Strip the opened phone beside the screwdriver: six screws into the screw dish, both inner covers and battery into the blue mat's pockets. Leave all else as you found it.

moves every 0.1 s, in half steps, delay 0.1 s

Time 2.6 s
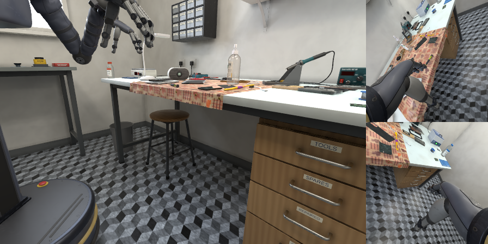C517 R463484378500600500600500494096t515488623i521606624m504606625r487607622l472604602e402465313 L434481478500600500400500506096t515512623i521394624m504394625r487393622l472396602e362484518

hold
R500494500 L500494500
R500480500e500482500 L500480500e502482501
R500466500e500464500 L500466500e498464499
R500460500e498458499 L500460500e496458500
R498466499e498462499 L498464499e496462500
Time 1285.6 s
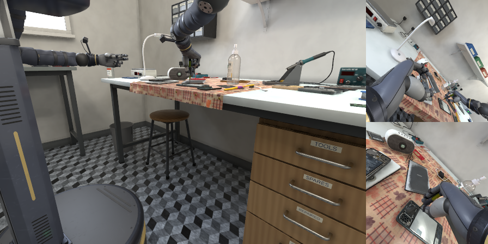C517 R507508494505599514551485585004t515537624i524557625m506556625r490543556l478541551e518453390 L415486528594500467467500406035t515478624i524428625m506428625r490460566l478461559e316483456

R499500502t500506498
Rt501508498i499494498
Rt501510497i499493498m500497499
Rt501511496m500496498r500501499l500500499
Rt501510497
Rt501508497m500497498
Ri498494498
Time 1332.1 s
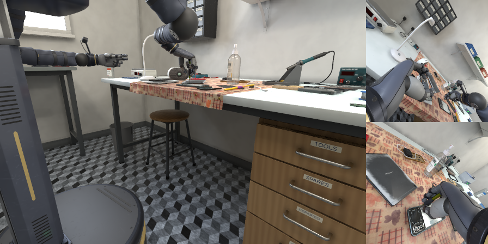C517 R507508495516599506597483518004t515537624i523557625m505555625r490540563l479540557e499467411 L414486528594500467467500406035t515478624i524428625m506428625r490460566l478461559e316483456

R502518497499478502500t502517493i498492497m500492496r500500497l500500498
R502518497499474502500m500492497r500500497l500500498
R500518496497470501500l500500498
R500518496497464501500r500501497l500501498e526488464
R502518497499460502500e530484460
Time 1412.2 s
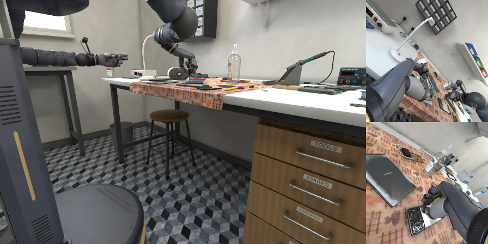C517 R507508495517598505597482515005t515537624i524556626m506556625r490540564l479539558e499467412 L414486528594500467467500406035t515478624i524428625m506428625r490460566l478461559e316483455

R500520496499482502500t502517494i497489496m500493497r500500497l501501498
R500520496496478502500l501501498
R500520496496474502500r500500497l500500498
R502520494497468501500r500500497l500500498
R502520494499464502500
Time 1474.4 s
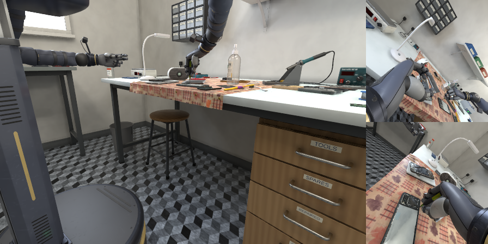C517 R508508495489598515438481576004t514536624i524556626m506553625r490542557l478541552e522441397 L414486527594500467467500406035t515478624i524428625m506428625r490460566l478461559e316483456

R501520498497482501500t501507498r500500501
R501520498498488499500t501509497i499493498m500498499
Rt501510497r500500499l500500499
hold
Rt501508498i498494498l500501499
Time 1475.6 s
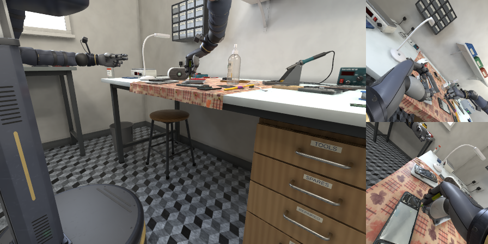C517 R508508495487598514430481569005t513535624i524556626m506554625r490542557l478541552e521442401 L414486527594500467467500406035t515478624i524428625m506428625r490460566l478461559e316483456

Rt500498500i500503500m500503500
Rt500496500i500504500m500504500
Rt500494500i500507499m500509500r500500502l501500501
Rt501494500i500507499m500510500r500497503l501499503
Rr500498506l501498505
Rr500499504l500499503
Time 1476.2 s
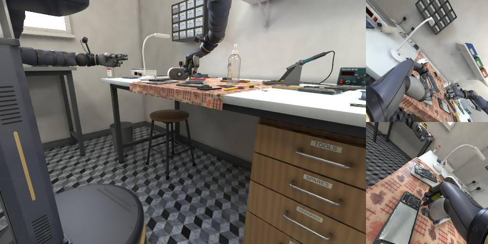C517 R508508496487598514430481569019t513529624i524563625m506562625r490542558l478542552e521442401 L414486527594500467467500406035t515478624i524428625m506428625r490460566l478461559e316483456

Rt501500500r500500503l501498504
R499520494497506501500r500500502
R499520494496524502500r500500502l501499503e509492479
R500520493494540501500r500500502e513488465
R501520491496546500500r500500502l500500502e514484464
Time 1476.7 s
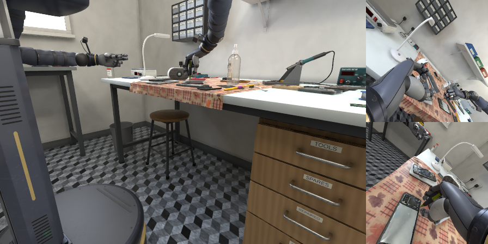C517 R508508496487598514436481574023t515528624i524566625m506566625r490540564l479539558e522441399 L414486528594500467467500406035t515478624i524428625m506428625r490460566l478461559e316483455

R498522492496548500500r500500502l500500501
R497522493498548499500
R496520495500540500500e514452504
R499522494497530501500e509454515
R499522494496524502500
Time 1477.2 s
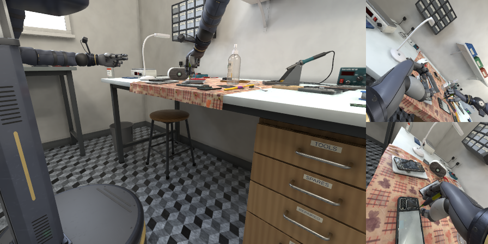C517 R508508495495598518473481594023t515528624i524566625m506566625r490540566l479539560e526431394 L414486527594500467467500406035t515478624i524428625m506428625r490460566l478461559e316483455

R495520492496520502500
R497522493497520501500
R500522496497524501500
R502520494497526501500
R500522496496540500500
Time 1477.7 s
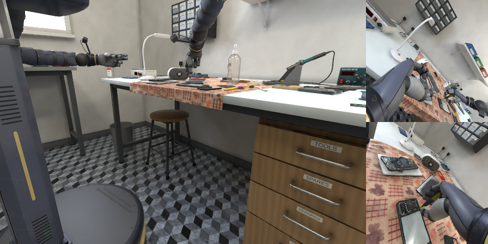C517 R507508495497598519493481598023t515528624i524566625m506566625r490540566l479539560e526433391 L414486527594500467467500406035t515478624i524428625m506428625r490460566l478461559e316483456

R499522497496558500500
R500522496497570501500
R499520497498578499500e463570521
R498520499498584499500e459562542
R498520499497586501500e452558560
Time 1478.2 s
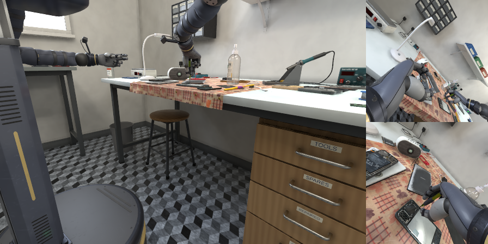C517 R507508495507598517545482588023t515528624i524566625m506566625r490540566l479539560e519450390 L414486527594500467467500406035t515478624i524428625m506428625r490460566l478461559e316483455

R498520499497584501500e446552570
R497520501497584501500e441546576
R497520501497576501500e441536574
R498520499497562501500e448524562
R499520497497542501500
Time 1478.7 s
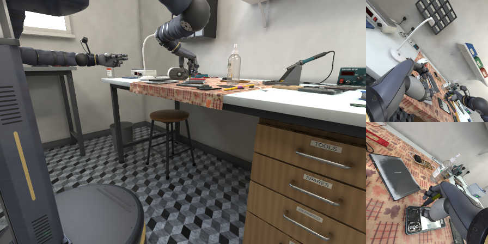C517 R507508495516598508593482532023t515528624i524566625m506566625r490540566l479539560e506462408 L414486527594500467467500406035t515478624i524428625m506428625r490460566l478461559e316483455

R500520496496520500500
R502520497
hold
hold
hold
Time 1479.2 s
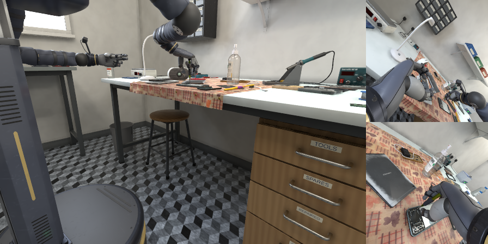C517 R507508495518598505597481513023t515528624i524566625m506566625r490540566l479539560e501463414 L414486527594500467467500406035t515478624i524428625m506428625r490460566l478461559e316483455

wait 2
Rt500505500i499496500m500495500
hold
Ri500496500m500495500
Rt500504500i500496500m500495500
Rt500504500i500496500m500495500
Rt500504500i500496500m500495500
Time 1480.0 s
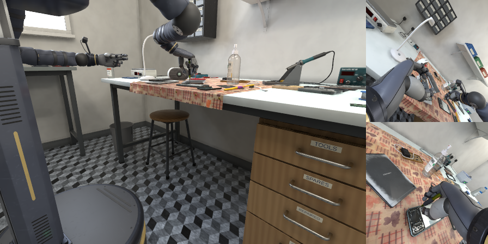C517 R507508495518598505597481513013t515533624i524561625m506560625r490540566l479539560e501463414 L414486527594500467467500406035t515478624i524428625m506428625r490460566l478461559e316483455

Rt500500499m500499500
Rt501505498m500498498r500500499
Rt501513496i499496498m500495497r500500497l500500498
Rt502519493i498492497m500492496l501500497
R500520496498498503500r500500497
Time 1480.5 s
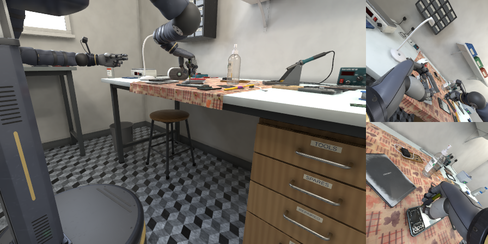C517 R507508495518598505597481513005t515536624i524558625m506555624r490540564l479539558e501463414 L414486527594500467467500406035t515478624i524428625m506428625r490460566l478461559e316483455

R502520497498494503500t502518493i498492497r500500497l501501497
R502520497497488501500t502517494i498491497m499493497r500500497
R502520497497482501500r500500497l500500498
R503520495497478501500r500500497l500500498
R503520495499476502500m500496498l500500498
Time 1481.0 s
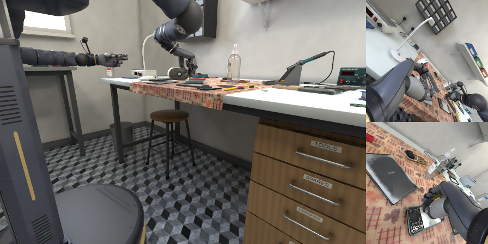C517 R507508495518598506595481524003t515537624i523558625m505553624r490540560l479540555e503463411 L414486527594500467467500406035t515478624i524428625m506428625r490460566l478461559e316483455

R503520495499472502500
R503520495497468501500r500501498l500501498
R503520495497464501500
R503520495497462501500e529484462
R503520495497460501500t501517493r499501499l500501499
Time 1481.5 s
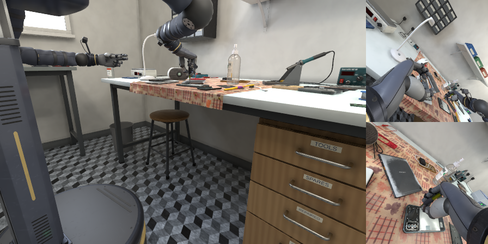C517 R507508495515598511584481551003t515538624i523558625m505553623r491541557l479541552e509461403 L414486527594500467467500406035t515478624i524428625m506428625r490460566l478461559e316483455

R505520496498460503500
R503520495498460503500
R503520495497460501500i499490496m500497499r500502499
R502520497497460501500
R502520497499460502500
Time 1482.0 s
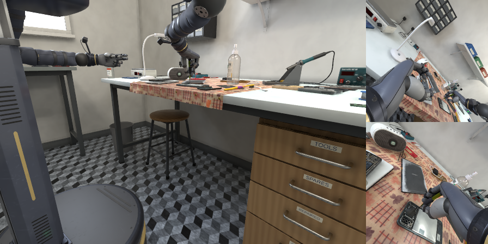C517 R507508495510598515559481578002t515538623i524557625m505553624r490542556l478542551e516455394 L414486527594500467467500406035t515478624i524428625m506428625r490460566l478461559e316483456

R505520496499460502500e518472476
R505520496497460501500
R504520498497460501500
R502520497496460502500
R502520497496460502500
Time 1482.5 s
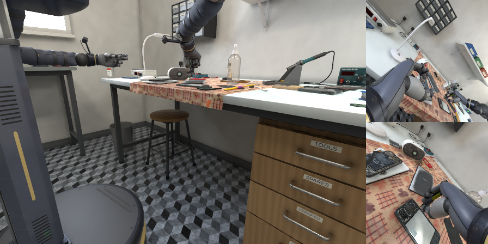C517 R507508495504598518526481595002t515538623i524557625m505553624r490543556l478542551e521447388 L414486527594500467467500406035t515478624i524428625m506428625r490460566l478461559e316483455

R502520497499460502500
R502520497499462502500
R499522497496462502500e515440531
R501520498496464502500e513434539
R504520498497472501500e506454535
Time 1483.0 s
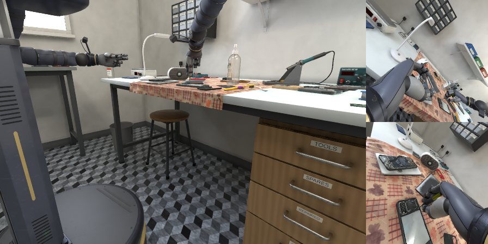C517 R507508495498598518490482598002t514538623i524556625m505553624r490543556l478542551e526434391 L414486527594500467467500406035t515478624i524428625m506428625r490460566l478461559e316483455

R502520497497478501500e500484522
R502520497497478501500e495520504
R501520498497472501500e489552491
R502520497497464501500
R502520497499462502500
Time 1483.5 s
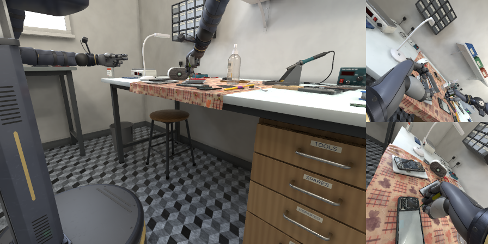C517 R508508495494598517466482592002t514538623i524556625m505553624r490543556l478542551e526431394 L414486527594500467467500406035t515478624i524428625m506428625r490460566l478461559e316483455

R501520498499462502500t503517494i497490496m500495498
R501520498499466502500
R498520499497470501500
R499520497497474501500
R499520497497476501500
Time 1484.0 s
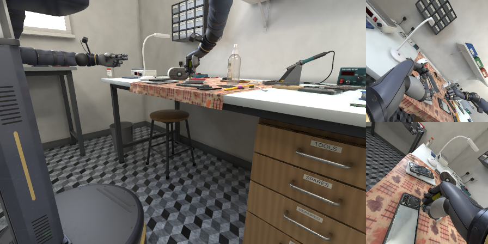C517 R508508495488598514439482577002t515538624i524557625m505553624r490543556l478542551e523440397 L414486527594500467467500406035t515478624i524428625m506428625r490460566l478461559e316483455

R499520497498480499500
R498520499497486501500
R499520497497492501500
Rt503517494m500497499
hold
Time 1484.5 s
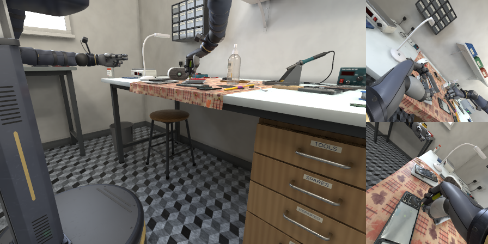C517 R508508495487598512430482569002t515538624i524557625m505553624r490543556l478542551e521441402 L414486527594500467467500406035t515478624i524428625m506428625r490460566l478461559e316483455

hold
R499516497t502515494
R498512499
R498508499t502514495i498490496m501497499
R498506499
R498504499
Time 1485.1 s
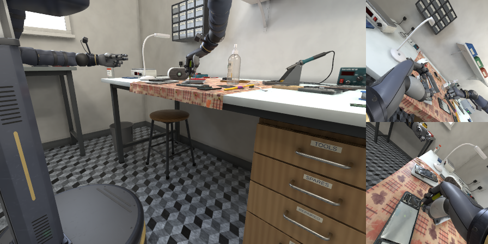C517 R508508495487598512430482569002t515538624i524557625m506553625r490543556l478542551e521441401 L414486528594500467467500406035t515478624i524428625m506428625r490460566l478461559e316483455

R498502499
R498500499t502513495m500498498
R498498499t502513496i497491497m500498499
R498494499t501508498i498493498m500500499e503490502
R500492500t501508497
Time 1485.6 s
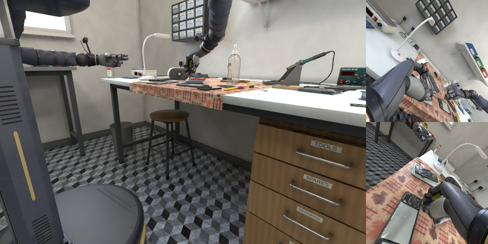C517 R508508495487598511430482569003t515538624i524557625m506554625r490543556l478542551e521441401 L415486528594500467467500406035t515478624i524428625m506428625r490460566l478461559e316483456

R500494500
R500496500t501507498i498493497m500499500
Ri498492497
Rt501509497m500498499
hold
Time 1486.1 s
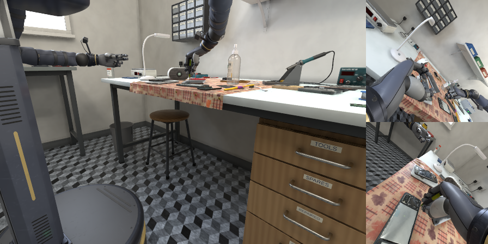C517 R508506495487598511430482569003t515538624i525558625m506554625r490543556l478542551e522439401 L415486528594500467467500406035t515478624i524428625m506428625r490460566l478461559e316483455

hold
Rt502508498i497492497
hold
hold
hold
hold
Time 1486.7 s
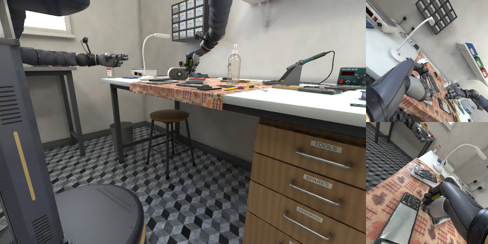C517 R508506495486598511430482569003t516538624i523558625m506554625r490543556l478542551e522439401 L415486528594500467467500406035t515478624i524428625m506428625r490460566l478461559e316483455

Rt501507497i499493497m500500501
hold
Rt500505498
R500504500499500497500t500506498i498492497m500500499
R500508500498500496500t501508498i498491497m500499499
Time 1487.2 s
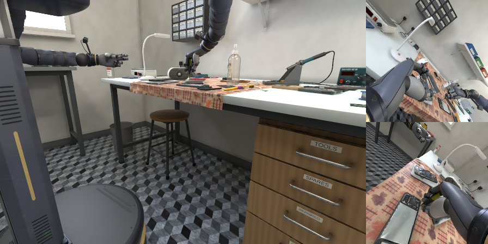C517 R508506495487598511430483569003t515538624i524558625m506554625r490543556l478542551e522439401 L415486528594500467467500406035t515478624i524428625m506428625r490460566l478461559e316483455

R500506500t501509497
R500504500i498491497m500498499
Rt501509497
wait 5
R501500498
hold
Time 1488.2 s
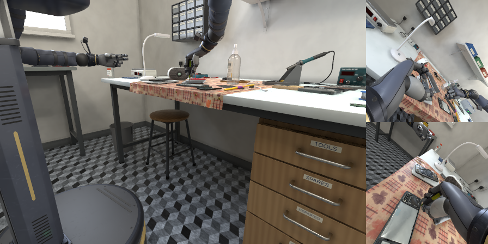C517 R508508495488599510430484569003t515538624i524558625m506554625r490543556l478542551e521440402 L415486528594500467467500406035t515478624i524428625m506428625r490460566l478461559e316483455

hold
hold
R502502501
R502504501
R500504500
Rt501511496i498489496
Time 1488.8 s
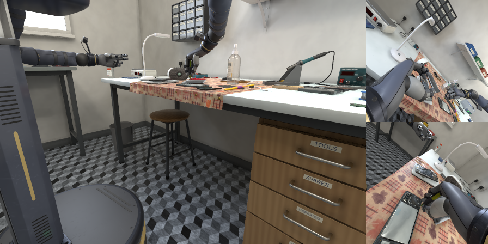C517 R509508495488599511430484569003t515538624i524558625m506554625r490543556l478542551e521440402 L414486528594500467467500406035t515478624i524428625m506428625r490460566l478461559e316483455

Rt501512496i497488496m500497499
Rt501514495i497488495
hold
Rt502513496i498489496
Rt502511496i498490496
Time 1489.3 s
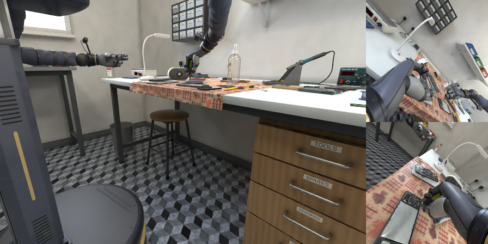C517 R508508495488599511430484569002t515538624i524558625m506553625r490543556l478542551e521440402 L415486528594500467467500406035t515478624i524428625m506428625r490460566l478461559e316483455

Ri498489496
Rt501510496i497490496m500498499
Rt501509497m500499499
hold
Rt501511496i498489495m500498499
Rt502513496i498488495m500497499
Rt502514495
